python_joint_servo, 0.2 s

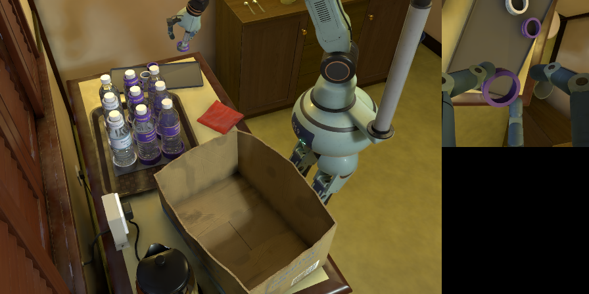R joints 42 17 101 2 33 64, 433 -390 170, 31 -31 -90, -31 -93 22, 47, tips 0 -34 146, 24 13 145, -28 17 146. Torso joints 316. Base. Camera 847 907 1021, -28 -62 -73, -91 41 0
arm.servo_j([0.728, 0.292, 1.762, 0.029, 0.575, 1.111])
arm.gripper.move(0.047)
arm.move_thumb(0.000, -0.034, 0.146)
arm.move_index(0.024, 0.013, 0.145)
arm.move_middle(-0.028, 0.017, 0.146)
torso.move(0.316)
base.move(0.000, 0.000, 0.000)

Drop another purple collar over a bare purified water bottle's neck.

arm.servo_j([0.659, 0.270, 1.680, 0.033, 0.685, 1.101])
arm.gripper.move(0.032)
arm.move_thumb(0.000, -0.032, 0.146)
arm.move_middle(-0.026, 0.013, 0.145)
